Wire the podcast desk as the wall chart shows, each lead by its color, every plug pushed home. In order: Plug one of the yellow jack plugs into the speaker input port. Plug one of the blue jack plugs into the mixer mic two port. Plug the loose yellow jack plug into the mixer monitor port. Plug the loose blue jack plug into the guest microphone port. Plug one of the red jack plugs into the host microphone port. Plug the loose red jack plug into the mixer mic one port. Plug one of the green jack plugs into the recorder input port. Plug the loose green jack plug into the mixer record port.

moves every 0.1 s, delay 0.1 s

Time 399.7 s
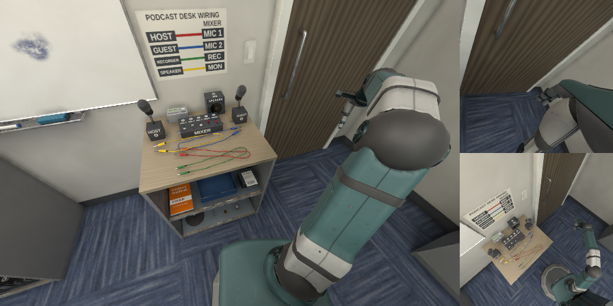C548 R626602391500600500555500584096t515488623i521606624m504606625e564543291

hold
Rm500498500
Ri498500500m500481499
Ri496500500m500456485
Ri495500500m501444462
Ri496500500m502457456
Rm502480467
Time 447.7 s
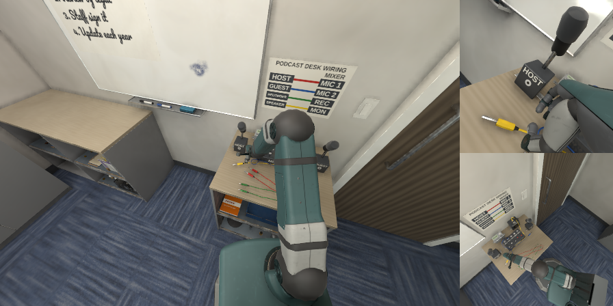C548 R525684403484599504512498599012t517528606i517566608m507544574e538561321

R495506500502505505500
R492511499502508508500
R490515499503511511500
R489516499503512513500
R489517499503511512500
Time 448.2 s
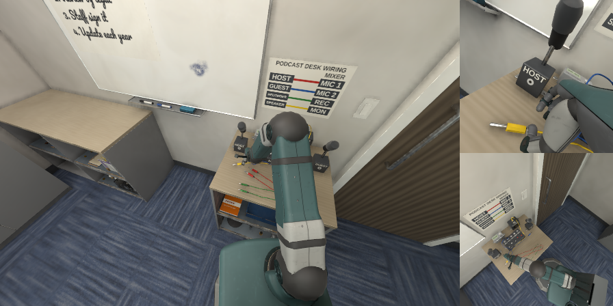C548 R521689403472595511526496596017t517525606i517569608m507544574e537564324

R492519499503508509500
R495522499502505506500
R497519500
R499513500
R500506500
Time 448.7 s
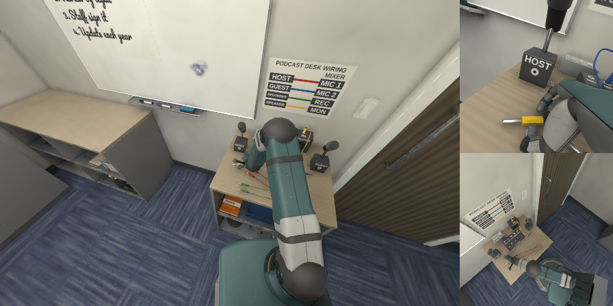C548 R517699403462591518536497593017t517525606i517569608m507544574e534573330

hold
hold
Rt500505501i500495500
hold
Ri500495500
Ri501495500
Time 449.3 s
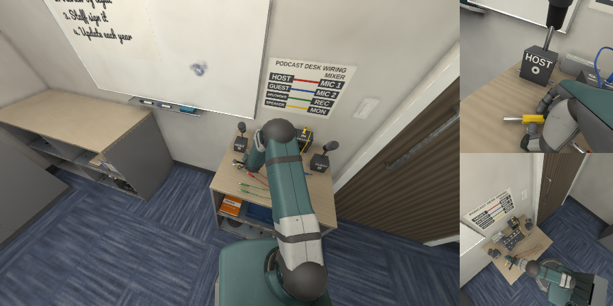C548 R517700403462591518536497593011t518528606i517565608m507544574e534574331

Ri501495500
Rt499497500i501495500
Ri500495500
Ri500495500
Ri500495500
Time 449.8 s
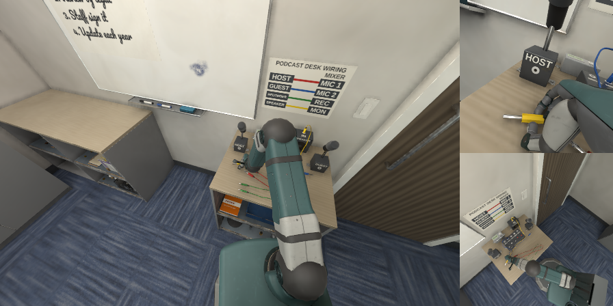C548 R517700403462591518536497593008t518528606i518558608m507544574e534574330

Ri501494500
Rt499499500i500499499
Rt500505499i501496497m500500499
Rt501511497i502492494m500500497
Rt501515494i503488492
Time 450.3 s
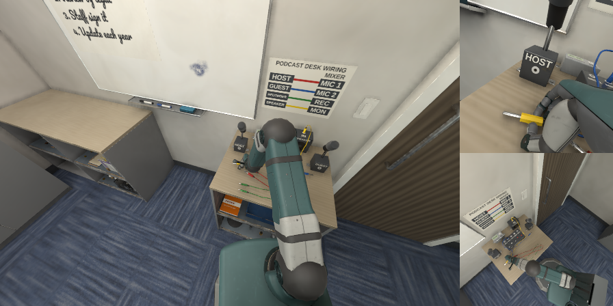C548 R517700403462591517536497593006t518528606i519554607m507544573e534574330

Rt500512494m500500497
Rt500512494i502487493m500500497
Rt499507496i502490496m500500497
Rt499504497i501492497m500500497
Rt499506496i502490495m500500497
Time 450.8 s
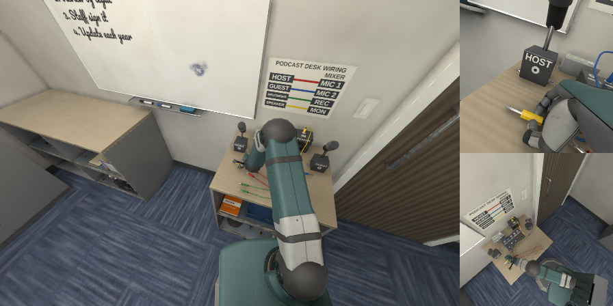C548 R517700403462591518536497593002t519533607i520555609m507544569e534574331

Rt499507495i501488493m500500497
Rt499509494i502487492m500500497
Rt500510493i500485491m500500497
Rt500512492i500484490
Rm500501498
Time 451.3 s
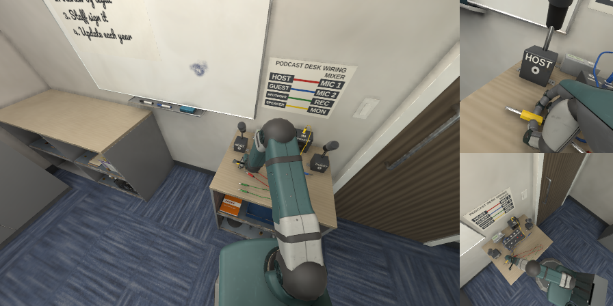C548 R517700403462591518536497593002t519533607i519555608m507544564e534574330

Ri503485491
hold
R500496500
R501487499
R503480498501499499500t500507495i502488494
R507477496502498497500t499503496i501492496
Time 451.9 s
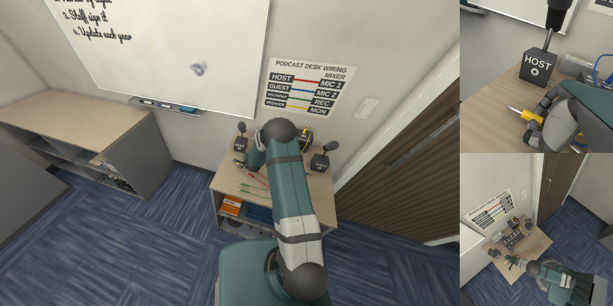C548 R517697403462591518536497593002t519533607i519555609m507545563e535572329

R511479493502497495500
R515483491503496493500
R518486489504495491500i502491495
R520488488504495491500
R520488488504495490500
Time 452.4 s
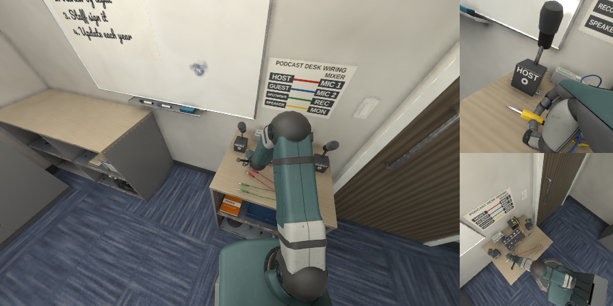C548 R525687399470593520529489595003t519532606i518555609m507545563e538563323

R520489488504495490500
R520489489504495490500
R520489490503495489500
R522489491503495489500
R523489494504495488500
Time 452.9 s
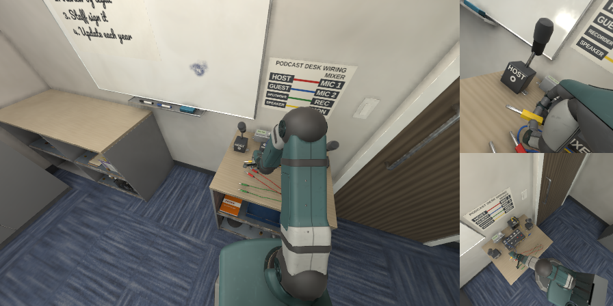C548 R536681393486596525517477596003t519532607i519555609m507545563e542557317

R524491497504495487500
R524491500503495487500
R524492501503495487500
R524492501503495487500
R524492501503496486500
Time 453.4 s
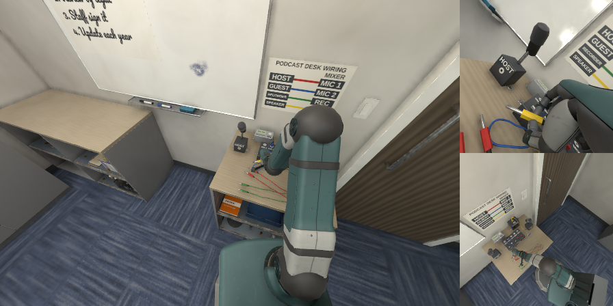C548 R549676392506595531501468595003t519532606i519555609m507545563e547554314

R524492501503496486500
R525492500503496486500
R525492501502496485500
R527493504502496484500
R531493510502496483500
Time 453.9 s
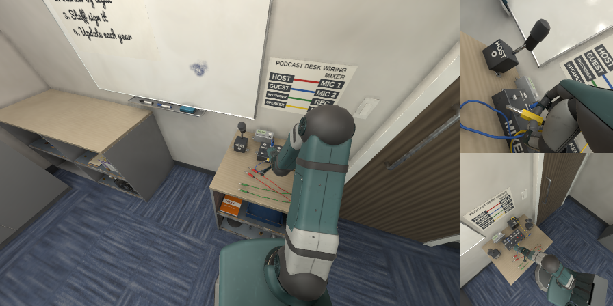C548 R563671393528588538484466593003t519532606i519555609m507545563e551553312

R535495517501497482500t499504497i501490495
R537496523500497482500
R538496526499497482500t499506496i502489494
R538497526499497481500t500507495i503488493
R538497526499497481500t500509494i503486491
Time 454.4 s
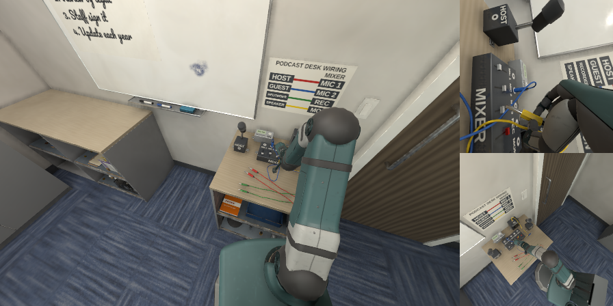C548 R582668403552575541467473590003t519533607i518555609m507545563e557556315

R538497526499497482500t500510493i503485490
R537498526499497482500t500511493i504484490
R535502524498497483500
R527508519498498486500
R516515511499499492500i503485490
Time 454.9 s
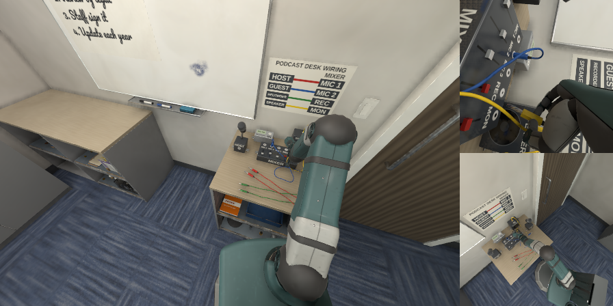C548 R603667417571555544455489588002t519533607i519555609m507545563e564565322

R506514504500500496500
R501507501t500510494i503486492
Rt499506497i501490495
hold
hold
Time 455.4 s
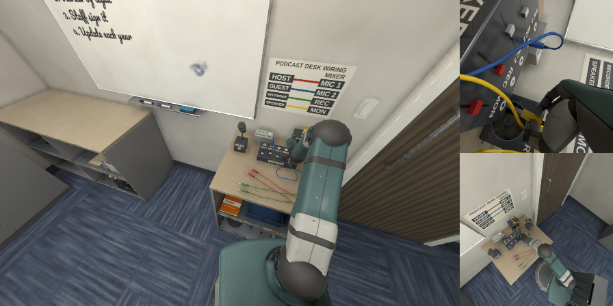C548 R607671420575549544453493588002t519533607i518555609m507545563e567571325

R500502502500499496500i502489494
R500504503500497493500
R501504504500498495500
R502503504
R502503505
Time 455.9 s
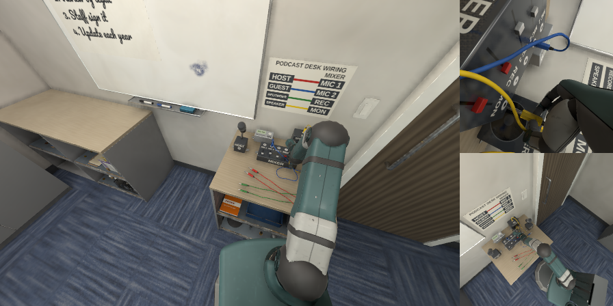C548 R607672421577545546450496587002t519533607i518555610m507545563e567573326

R502503506
R502503506
R502503505
R501504502
R500504501
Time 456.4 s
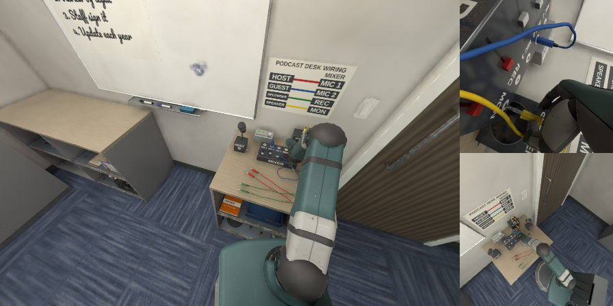C548 R609674425577544546450496587002t518533607i518555610m507545563e568576328

R500505500t501508495i503487493
R500506500t501509495i503486492
R500506499t502511494i504485491
R500506499t502512493i504484490
Rt503513493i504482489
Rt503514492i504482488
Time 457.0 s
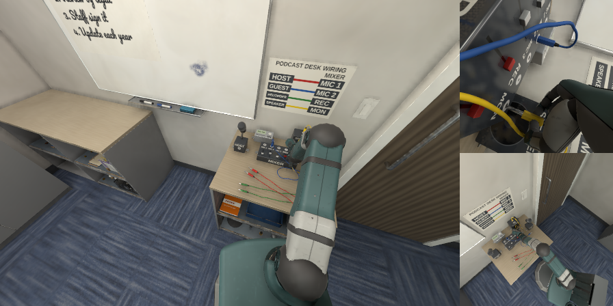C548 R609674425577544546450496587002t517533607i518555610m507545563e568577329

hold
R500502499
R500498499
R499496497499500500500
R497495495499500501500
R496496492499501503500t501510494i503486492
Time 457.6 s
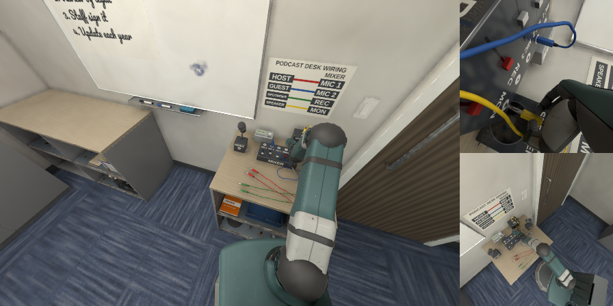C548 R609674424577545546450497587002t519533607i519555609m507545563e567575328

R496498491498501503500t500506496i502490494
R497498491498501503500
R497499492498501503500
R498499495
hold
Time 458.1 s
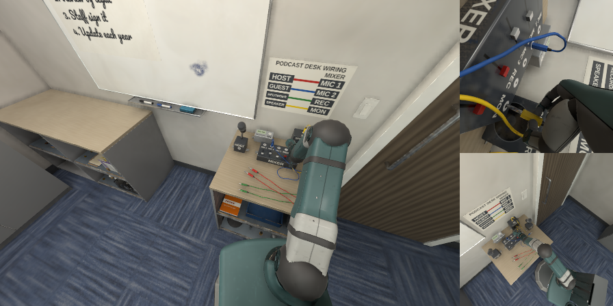C548 R607672420575550543451497587002t519533607i518555610m507545563e567571325

hold
hold
R502502506501499497500
R504505511501498494500
R504506510
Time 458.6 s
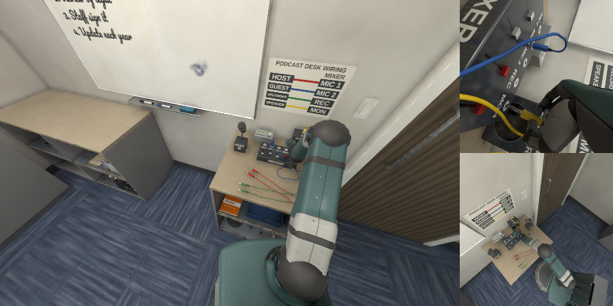C548 R607673421576548544451498587002t519533607i518555610m507545563e567572326

R503504506
R501503503
R500504501
R500505500t500507496i502488494
R500506499t501508495i503487492
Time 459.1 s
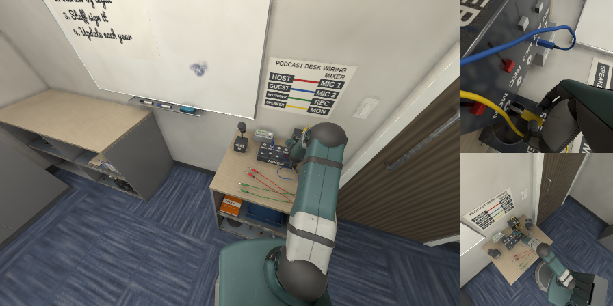C548 R608674424576546545450498586002t518533607i519555610m507545563e567575328

Rt501510494i502485491
Rt502511494i501484490
Rt503512493i504483489
Rt503514492i504482488
R499505499
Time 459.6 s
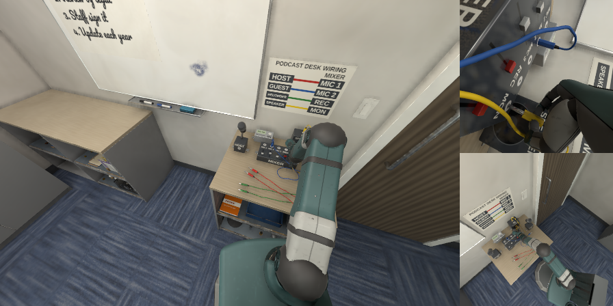C548 R608675424576546545450498587002t517533607i518555610m507545563e568575328

R499508499501499499500
R499510499501499498500
R499510498
hold
hold
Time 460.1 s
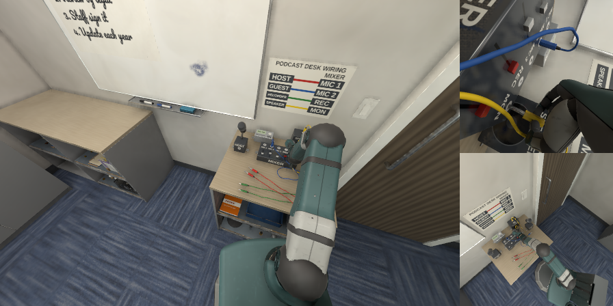C548 R608675424577544546449498586002t515534607i518555610m507545563e568576329

hold
R500505498
R500502498
R499499497
R498497496
R498495495500500500500
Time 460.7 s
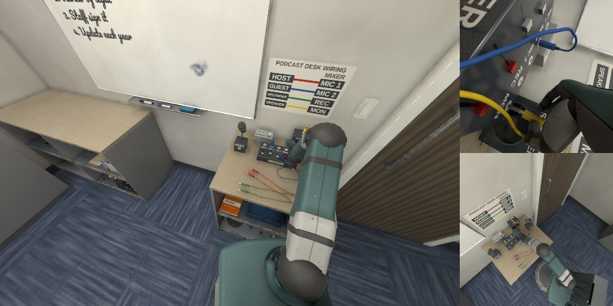C548 R608674423577545546449498586002t517533607i518555610m507545563e567575328

R498495494500500501500t501510494i503486491
R498497496t500506496i502489494
hold
hold
hold
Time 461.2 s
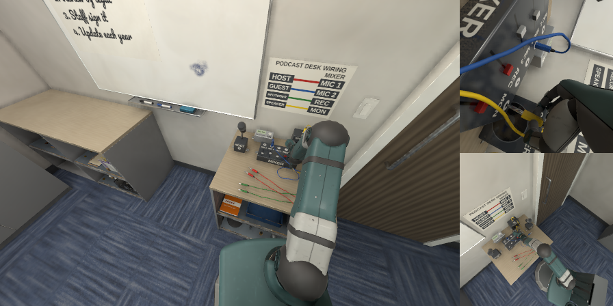C548 R607673421577545546449498586002t518533607i519555610m507545563e567573326

R504502505503500498500
R506504510506500497500
R505504510
R503504506502500499500
R502503503
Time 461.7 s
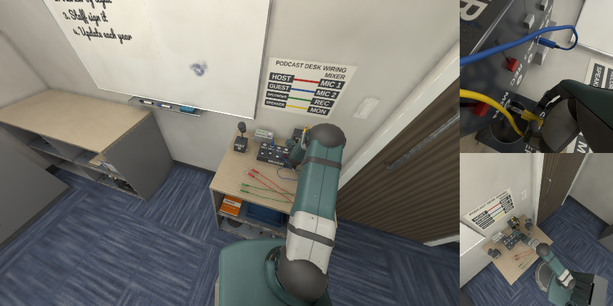C548 R609674424578541548449495586002t518533607i520555610m507545563e568577328

R501504501
R500505500t500507495i501488492
R499506499t501509494i502486491
R499506499t502510494i502485490
Rt502511493i502484489
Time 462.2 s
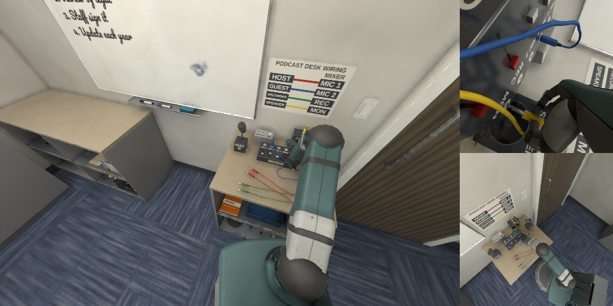C548 R609675425578540549449494586002t516533607i520555610m507545563e568578330

Rt503513492i504482488
hold
hold
R500501500
R500497499499500500500
R499495497
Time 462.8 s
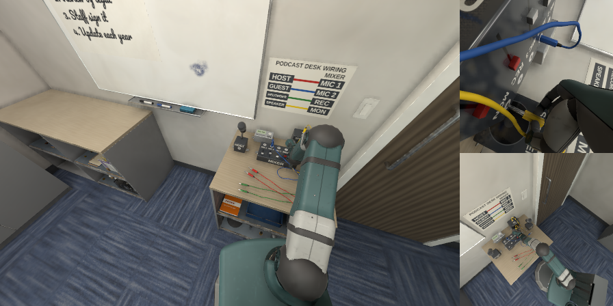C548 R609674425578540548449495586002t516533607i519555610m507545563e568578329

R497494494500500501500t502512493i504484490
R496496492499500501500t501508496i502487493
R496497493499500501500t501506496i502489494
hold
R499500499
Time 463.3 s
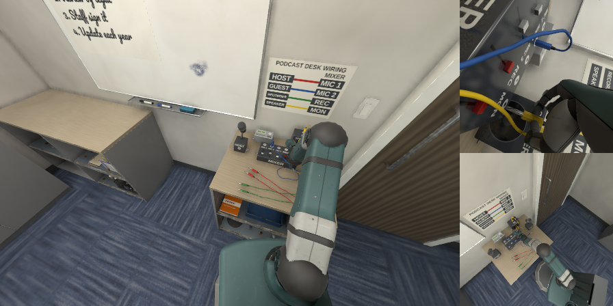C548 R607673422577542548450495586002t516533607i521555610m507545563e567574327

hold
hold
R501502503495501505500
R502504505491502509500
R502503505494502507500t501507495
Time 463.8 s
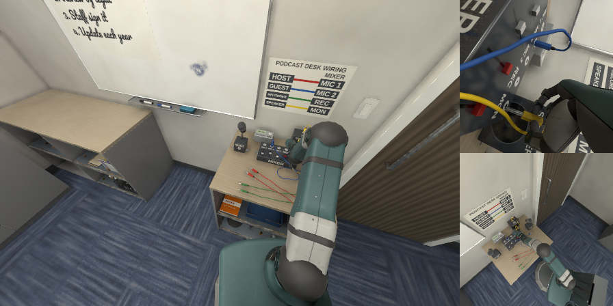C548 R608673423576548545451497587002t516533607i522555610m507545563e567574327

R502503504
R501504503
R500504501t502506496
R500504500
R500504500
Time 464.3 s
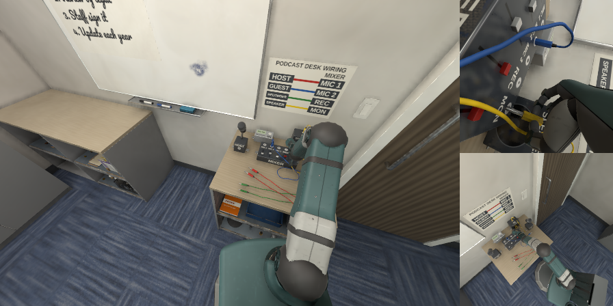C548 R608676424574552542452498588002t516533607i522555610m507545563e567575327

R500503500
hold
Rt502508495i499488493
Rt503506496i499490494
hold
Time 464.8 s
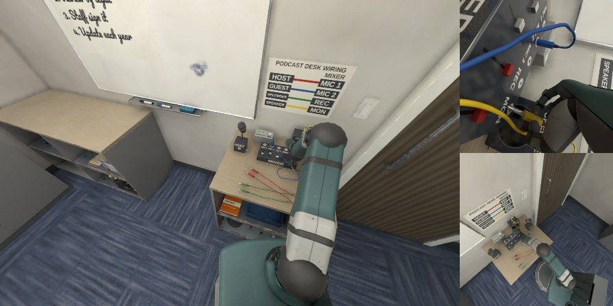C548 R608676424574553542452498588002t516533607i520555610m507545563e568575328

R500499500t503508495i501488493
R500496500t502507496i498489494
R500492500
R500492498501499498500i502490494
R499493497502499496500
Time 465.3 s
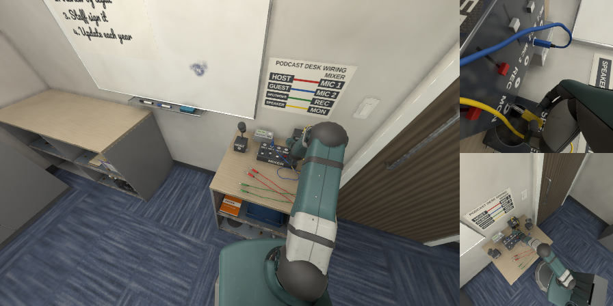C548 R608674424574552542452498588002t518533607i518555610m507545563e567574327

R499494497502499496500
R499496496502499496500
hold
hold
hold
